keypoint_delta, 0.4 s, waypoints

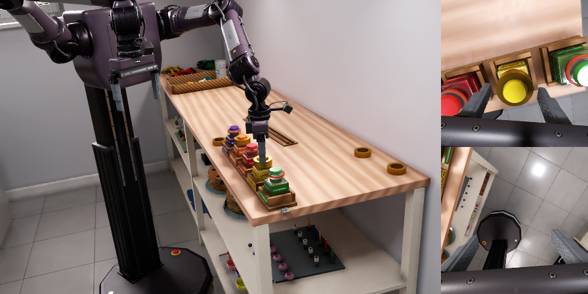R -247 279 1110, 0 100 0, -71 0 -71, 110. L 82 523 1240, 0 100 0, -9 0 -100, 70. Base. Camera 639, -4 36 93, 100 10 0

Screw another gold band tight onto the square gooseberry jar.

R500500501 L500479500499499500499499500 B500500500
